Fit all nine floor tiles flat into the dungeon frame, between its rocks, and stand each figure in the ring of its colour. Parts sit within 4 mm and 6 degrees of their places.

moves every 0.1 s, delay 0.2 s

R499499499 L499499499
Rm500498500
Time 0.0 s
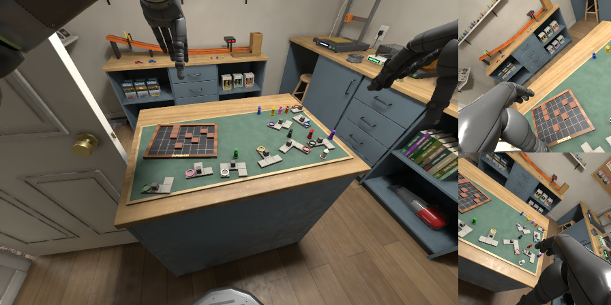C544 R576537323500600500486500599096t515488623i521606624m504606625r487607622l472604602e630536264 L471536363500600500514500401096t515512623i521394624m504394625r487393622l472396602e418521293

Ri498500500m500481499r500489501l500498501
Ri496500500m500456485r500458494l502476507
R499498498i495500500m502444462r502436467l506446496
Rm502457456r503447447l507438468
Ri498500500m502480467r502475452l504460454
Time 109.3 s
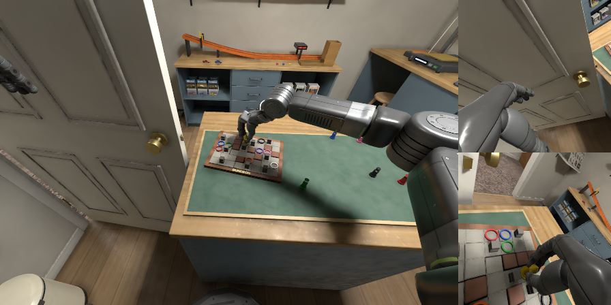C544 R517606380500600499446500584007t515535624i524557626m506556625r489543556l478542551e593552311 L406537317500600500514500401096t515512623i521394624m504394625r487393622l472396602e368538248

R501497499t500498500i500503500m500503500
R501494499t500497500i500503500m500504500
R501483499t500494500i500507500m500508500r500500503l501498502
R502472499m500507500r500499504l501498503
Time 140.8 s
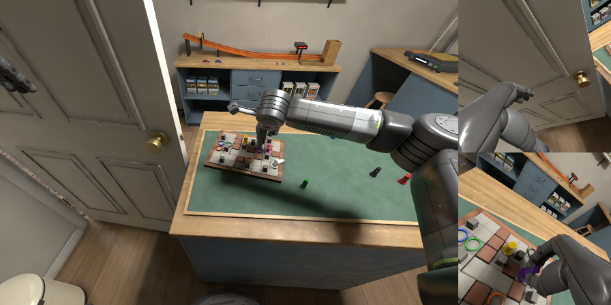C544 R529602369500600500526500597006t515534624i524555625m507556626r490543556l478542551e595553310 L406537317500600500514500401096t515512623i521394624m504394625r487393622l472396602e368538248

R502499499
R503499498
hold
hold
hold
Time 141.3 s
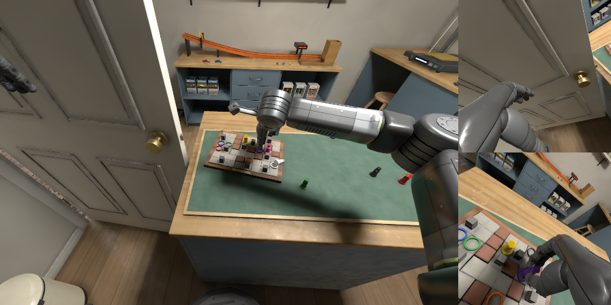C544 R530602369500600500526500597006t515534624i524555625m507556626r490543556l478542551e596553310 L406537317500600500514500401096t515512623i521394624m504394625r487393622l472396602e368538248

R500501499501500498500
R500503499502500496500
R500504499
R500504499
R500505499
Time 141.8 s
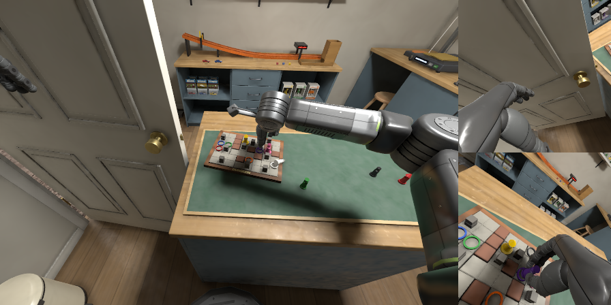C544 R530603369503600501526498597006t515534624i524555625m507556626r490543556l478542551e594554311 L406537317500600500514500401096t515512623i521394624m504394625r487393622l472396602e368538248

R501506499
R501504499
hold
hold
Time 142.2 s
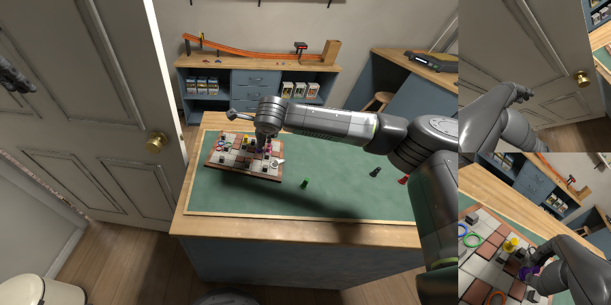C544 R530606369503600502526498597006t515534624i524555625m507556626r490543556l478542551e594555311 L406537317500600500514500401096t515512623i521394624m504394625r487393622l472396602e368538248

R501499499t500504499i500498499m500497498
R501498499500501499500t501500500i500499500m500499500
Rt500499500i500501500m500501500
Rt500499500i500502500m500502500
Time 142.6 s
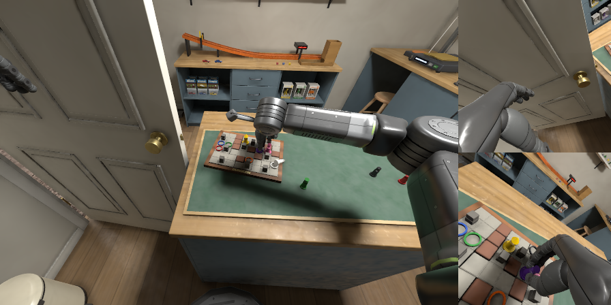C544 R530606369503600502526498597006t515534624i524555625m507556626r490543556l478542551e594555311 L406537317500600500514500401096t515512623i521394624m504394625r487393622l472396602e368538248

R501498499t499498500i500503500m500503500
R501495499t500497500i500503500m500503500
R501486499500499501500t500493500i500509500m500510500r500498503l500499503e501491499
R500478499t500495500m500508500r500497504
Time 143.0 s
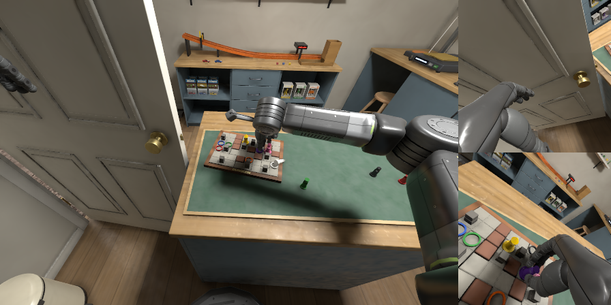C544 R530606369504600502527497596011t515532624i524558625m507558626r490543556l478542551e594554311 L406537317500600500514500401096t515512623i521394624m504394625r487393622l472396602e368538248

R500474499501499500500t500498500m500506499r500498506l501498506
R501478499l500499504
R501485500r500500503l500500503
Rr500500502l500500502
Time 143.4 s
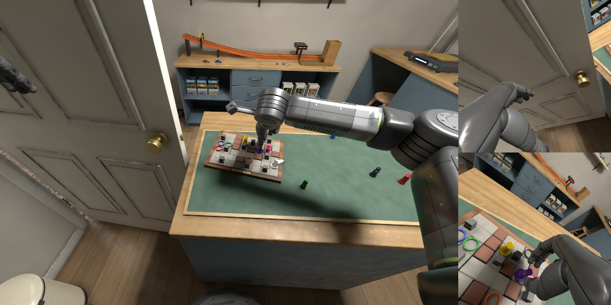C544 R530598369504600502526497597024t515527624i524566625m507566625r490540561l478540555e594550311 L406537317500600500514500401096t515512623i521394624m504394625r487393622l472396602e368538248

Rr500500502
Rr500500502
Rr500500502l501500501
Rt500499500i500502501m500499500
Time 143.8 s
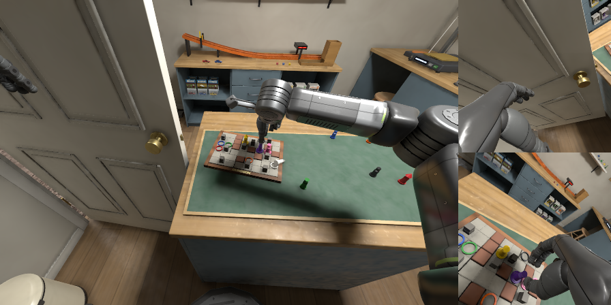C544 R530595369504600502526497597024t515527624i524566625m507567625r490540565l478540558e594550311 L406537317500600500514500401096t515512623i521394624m504394625r487393622l472396602e368538248

Rt499491502i498512503m499493496
Rt499477502i496525502m498482478
Rt500469500i493533498m499480462l500499501
Rt501469497i494528496m501487459
Ri495516496m501495471
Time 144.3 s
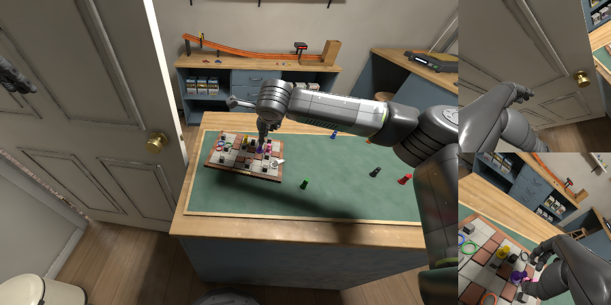C544 R530595369504600502526497597046t514508627i520589628m505549604r490540566l479540559e594550311 L406537317500600500514500401096t515512623i521394624m504394625r487393622l472396602e368538248

Rm500498489
Rm500499495
hold
hold
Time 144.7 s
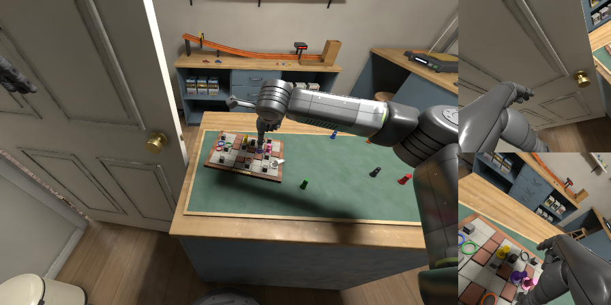C544 R530595369504600502526497597071t516488623i516605624m506544575r490540566l479539559e594550311 L406537317500600500514500401096t515512623i521394624m504394625r487393622l472396602e368538248

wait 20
R505499497499497504500t499504501i499490502
R509499496498494508500t499509501i499485501
R514500495498491513500t500512501i500484501
R516501494498489515500t500513500i500489500
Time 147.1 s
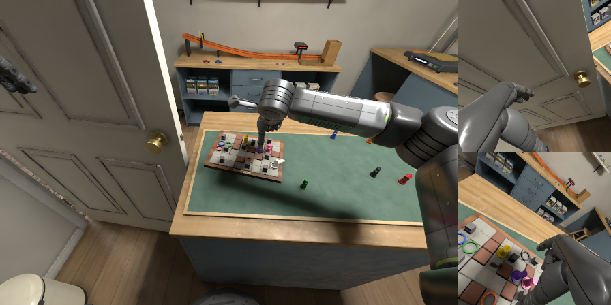C544 R531595368499600501522499598063t515492624i515596626m506544575r490540566l479539559e598550308 L406537317500600500514500401096t515512623i521394624m504394625r487393622l472396602e368538248

R518501493498489516500t500511500i500489500
R517501493498488516500t500512500i500488500
R517502494497488517500t500513500i500488500
R517503494497488517500t500511500i500488500
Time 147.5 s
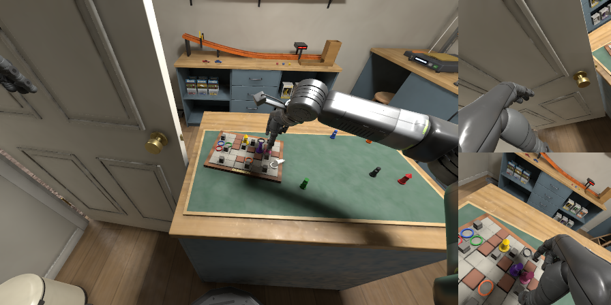C544 R536596366478598496506505600040t515507624i515581625m506544575r490540566l479539559e611555299 L406537317500600500514500401096t515512623i521394624m504394625r487393622l472396602e368538248

R516502494497489516500t500510500i500488500
R516503494498489516500t500509500i500495500
R516504494498488516500t500509500i500495500
R516505494498488516500t500500499i500497500
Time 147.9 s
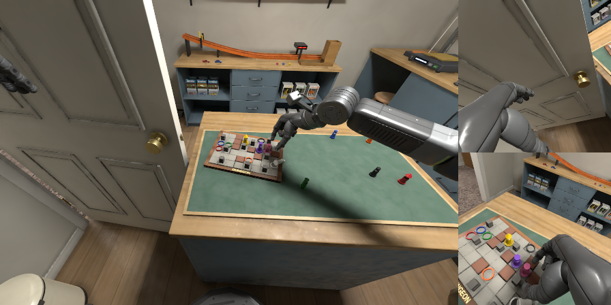C544 R542597363458590487488509599021t515520625i515568626m506544575r490540566l479539559e620559289 L406537317500600500514500401096t515512623i521394624m504394625r487393622l472396602e368538248

R516506494497488516500t501503499i501491498m500500498r500500499l500500499
R516507494497488517500t500503500i500499500m500500499r500500501l501500500
R515507495498489516500t500503500
R514508495498489516500t499503501m500500501r500500501l500500501
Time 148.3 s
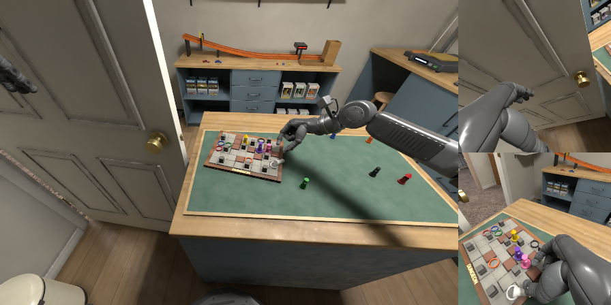C544 R547600361442578476471508595014t515524624i516562625m506544573r490540565l479539559e624563283 L406537317500600500514500401096t515512623i521394624m504394625r487393622l472396602e368538248

R513507495498489515500t500501500i500498500e499511500
R512506495498489514500t500506499i500493498m500500498r500500498l500500498e497510503
R509504496499492511500t500501500i499501500m500500501r500500499l501500500
R505503497499495508500m500500501r500500501
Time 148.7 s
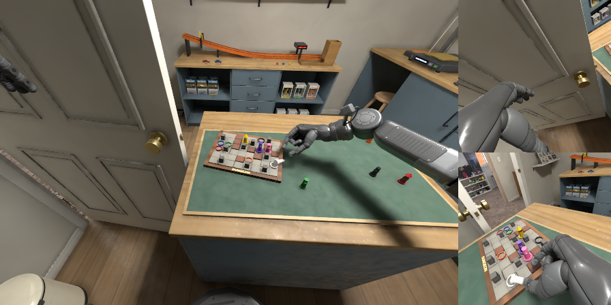C544 R553602359432564465456503590011t515527624i516563625m506544574r490540566l478539560e624567282 L406536317500600500514500401096t515512623i521394624m504394625r487393622l472396602e368538248

R503501497499497504500r500500501l500500501
hold
hold
hold
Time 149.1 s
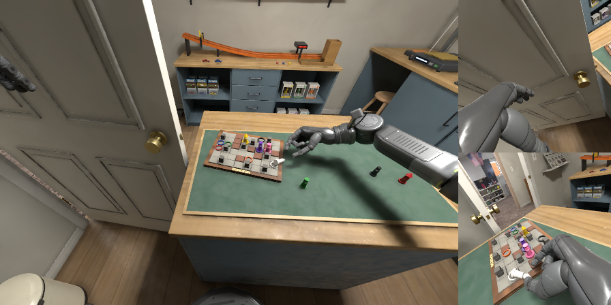C544 R554603358429558460451500587012t515528624i515566626m506544575r490540566l479539560e623569282 L406536317500600500514500401096t515512623i521394624m504394625r487393622l472396602e368538248

hold
hold
R499499499
R498499499
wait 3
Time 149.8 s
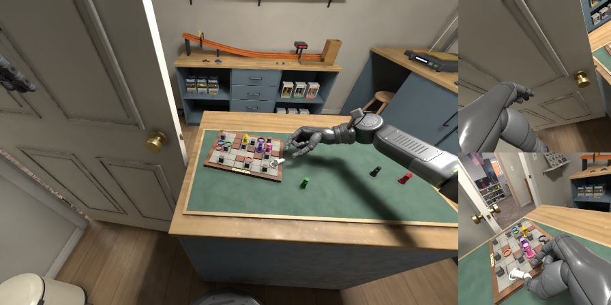C544 R554603358429558460451500587012t515528624i515566626m506544575r490540566l479539560e623569282 L406536317500600500514500401096t515512623i521394624m504394625r487393622l472396602e368538248

R494505497
R489510494501499500500
R485512491
R486510492
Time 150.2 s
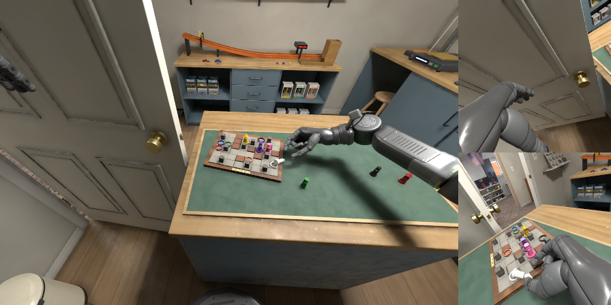C544 R552605357430559460451500587012t515528624i515566626m506544575r490540566l479539560e622570282 L406536317500600500514500401096t515512623i521394624m504394625r487393622l472396602e368538248

R488509492
R491507494t500504500i500497500
R494504496t500506500i501494500
R497502497
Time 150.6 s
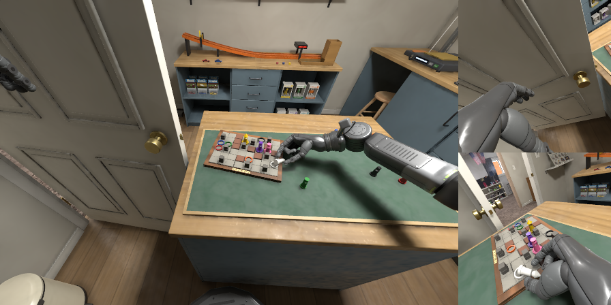C544 R547609354430559460450500587011t515528624i515565626m506544575r490540566l479539560e623572282 L406536317500600500514500401096t515512623i521394624m504394625r487393622l472396602e368538248

Rt500505500i501494500
Rt500505500i500494500
Rt500501500i500498500
Rt501504498i501495498m500500499r500500499l500500499
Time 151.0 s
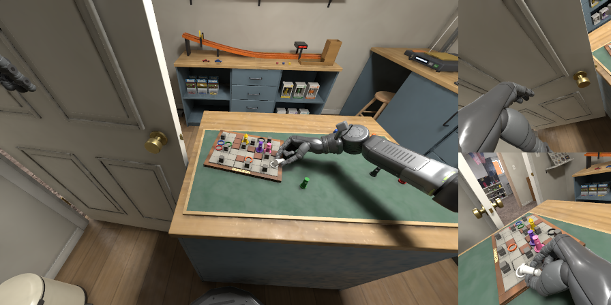C544 R546610354430559460450500587003t515533625i516560626m506544575r490540566l479539560e623572282 L406536317500600500514500401096t515512623i521394624m504394625r487393622l472396602e368538248

Rt501509497i502491496m500500497r500500497l501500497
hold
Rm500500497r500500497l501501497
Rm500500497r500500497l501501497
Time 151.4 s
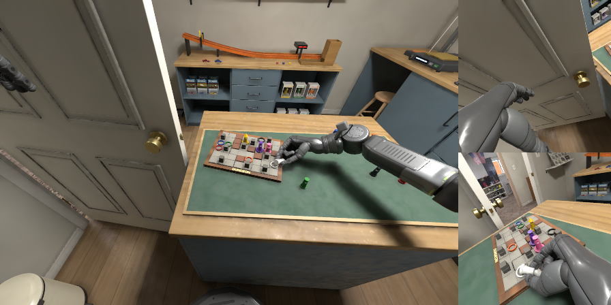C544 R546610354430559460450500587002t515534624i516558625m506544572r490540564l479539557e623572282 L406536317500600500514500401096t515512623i521394624m504394625r487393622l472396602e368538248

Rm500500497
Rm500500497r500500497l500500498
Rm500500497r500500497l500500498
R499497499
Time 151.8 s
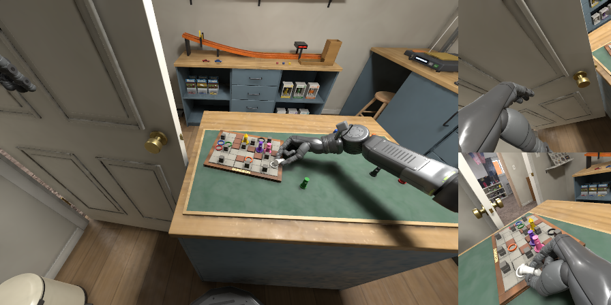C544 R546610354430559460450500587002t515534624i516558625m506544569r490540561l479540555e623572282 L406536317500600500514500401096t515512623i521394624m504394625r487393622l472396602e368538248

R499494499m500500497r500501497l500501498
R501492500502500498500
R503493500505499495500m500500497
R504495501508498491500
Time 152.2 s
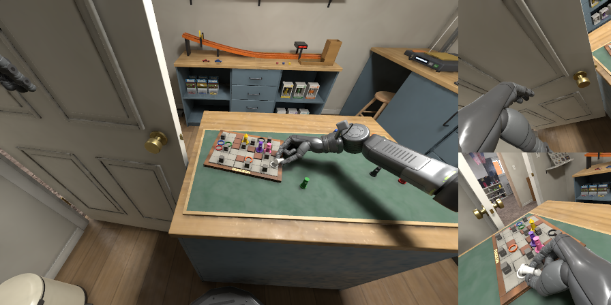C544 R546608354430560460450499587002t515534624i516558625m506544566r490541557l479541552e623571281 L406536317500600500514500401096t515512623i521394624m504394625r487393622l472396602e368538248

R504496501511497488500m500501498r499501499l500501499
R505495501513496487500
R506495500514496486500
R506496500513496486500m500500499r500502499
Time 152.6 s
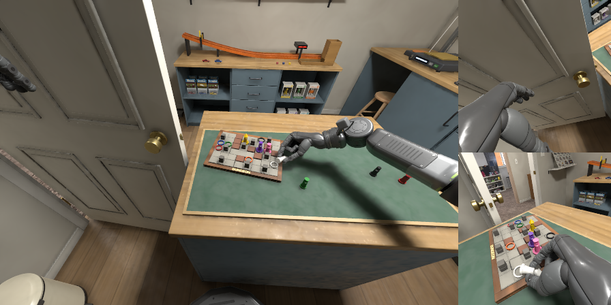C544 R548607355441574467447495584002t515534624i516558625m506545564r490542557l478542551e624568281 L406536317500600500514500401096t515512623i521394624m504394625r487393622l472396602e368538248

R505496500513496486500
R505496500514496486500
R506496500514497487500e504489495
R506497500513497487500
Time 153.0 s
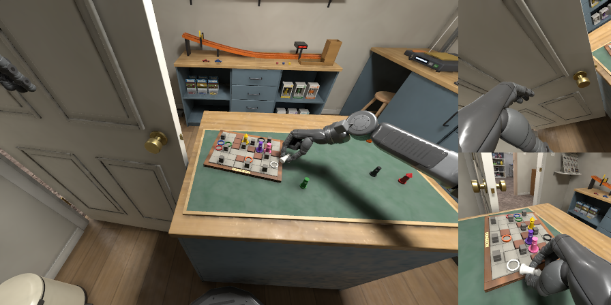C544 R551606356459589480441490580002t515534624i516558625m506545563r490543556l478542551e625565280 L406536317500600500514500401096t515512623i521394624m504394625r487393622l472396602e368538248

R505497500513496486500
R505498500514496486500
R505498500514496486500
R505499500513496486500
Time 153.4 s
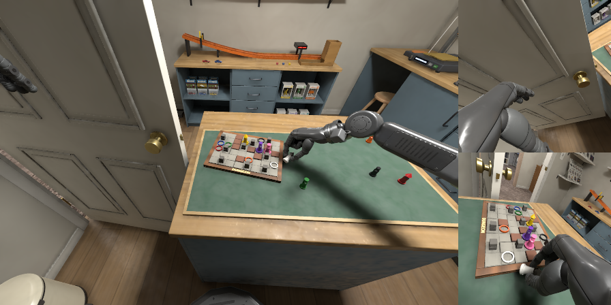C544 R554606357477597496434488575002t515534624i516558625m506545563r490543556l478542551e626562278 L406537317500600500514500401096t515512623i521394624m504394625r487393622l472396602e368538248

R505500500513496486500
R506500500514496486500
R506500499514497487500
R505500499513497487500
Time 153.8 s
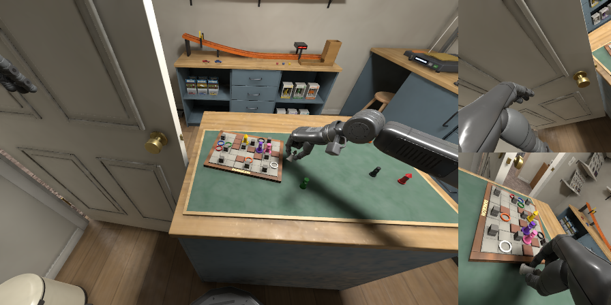C544 R557607358496599514428488568002t515534624i516558625m506545563r490543556l478542551e628561276 L406537317500600500514500401096t515512623i521394624m504394625r487393622l472396602e368538248

R505501500513496486500
R505502500513496486500
R506502500514496486500
R506502500514496486500t502510497
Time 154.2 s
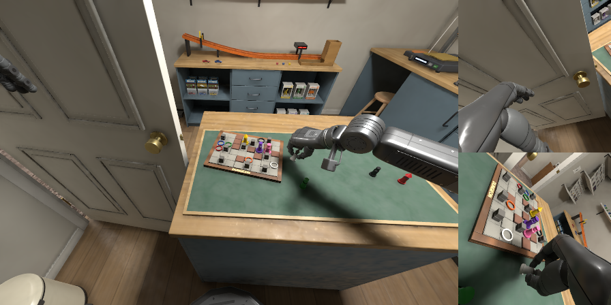C544 R560607359514594532423490562002t515534624i516558625m506545563r490543556l478542551e628561274 L406537317500600500514500401096t515512623i521394624m504394625r487393622l472396602e368538248

R506503500513497487500
R506503500513497487500
R506503500514496486500
R506503500513496486500
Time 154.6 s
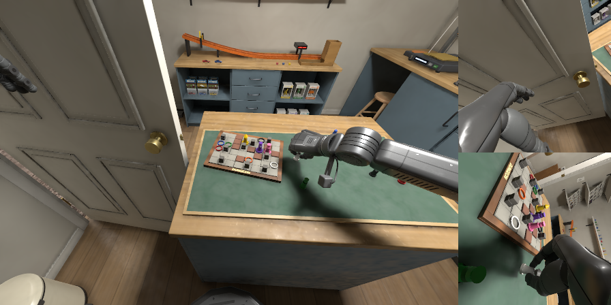C544 R563608360528582550418493557002t516534624i516559625m506545563r490543556l478542551e629562273 L406537317500600500514500401096t515512623i521394624m504394625r487393622l472396602e368538248

R506504500512497487500
R505503501510497490500
R504502500508498493500
R502501500505499495500
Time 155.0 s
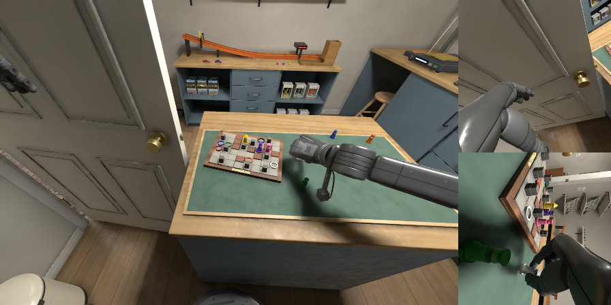C544 R566609360538567564415499552002t516535624i516559625m506545563r490543556l478542551e630564271 L406537317500600500514500401096t515512623i521394624m504394625r487393622l472396602e368538248

R501503500
R500504500
R500504500
R500502499
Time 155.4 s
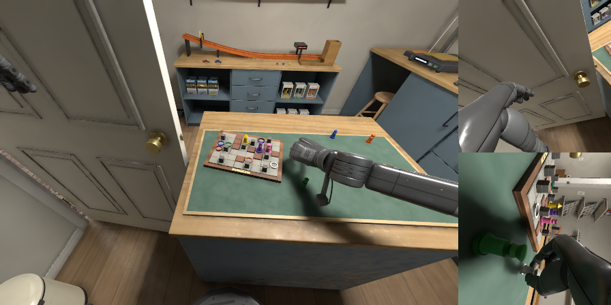C544 R566610361541562567414500551002t516535624i516559625m506545563r490543556l478542551e630564271 L406537317500600500514500401096t515512623i521394624m504394625r487393622l472396602e368538248

hold
R500500499
R500500500
hold
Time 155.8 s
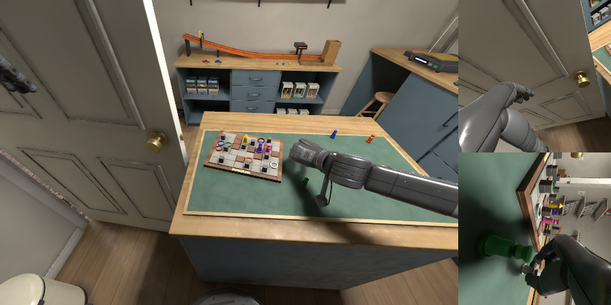C544 R566611361540562567414500551002t516535624i516559625m506545563r490543556l478542551e630565271 L406537317500600500514500401096t515512623i521394624m504394625r487393622l472396602e368538248

Rt501507498i501493498
Rt500502499i500498499
Rt500499500i500501500
Rt500499500i500501500
Rt500498500i500502500
Rt501498500i500502500
Rt500494500i499506500m500500502r500499501l500499501
Rt500493500i499507500r500499502
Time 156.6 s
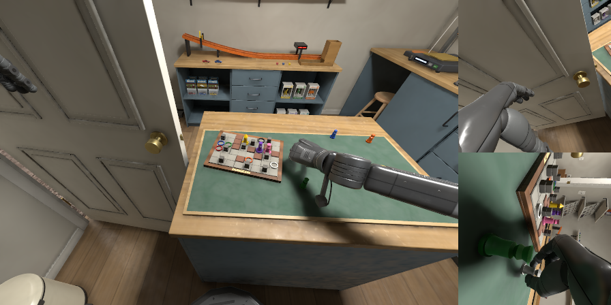C544 R566611361541562567414500551006t515532624i516561625m506545563r490543556l478542551e630565271 L406537317500600500514500401096t515512623i521394624m504394625r487393622l472396602e368538248

Ri499506500m500499507r500498506l501498505
Rm500499504r500499504l501499504
Rm500499507r500499507l501498504
Rm500500505r500499505l501498503
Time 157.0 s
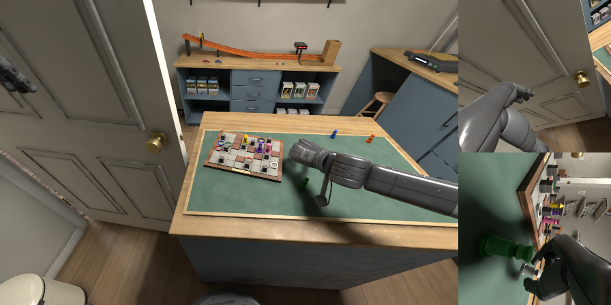C544 R566611361541562567414500551015t515525624i515568625m506544568r490541560l479540555e630565271 L406537317500600500514500401096t515512623i521394624m504394625r487393622l472396602e368538248

R500499499m500500505l501499503
Rl500500502
R499498498m500500502r500500501
Rl500501501
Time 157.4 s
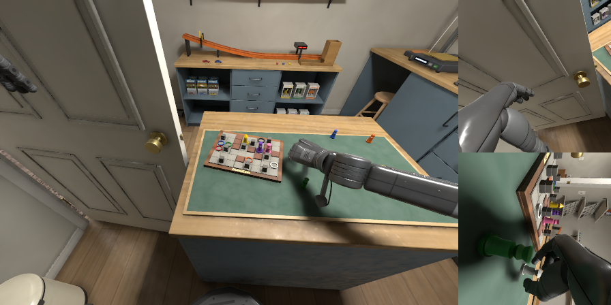C544 R566611361540562567414500551016t515525624i515569625m506544573r490540565l479538558e630565271 L406537317500600500514500401096t515512623i521394624m504394625r487393622l472396602e368538248

R499497498
R498495496
R496492492
R493488488
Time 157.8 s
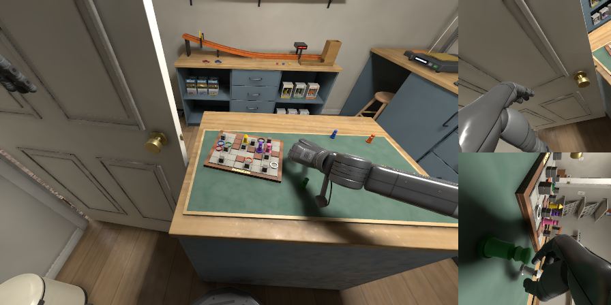C544 R566610360540562567414500551016t515525624i515569625m506543574r490540566l479539559e630564271 L406537317500600500514500401096t515512623i521394624m504394625r487393622l472396602e368538248

R492486486
R495486491496500502500
R500487499492500505500
R503485505488500508500
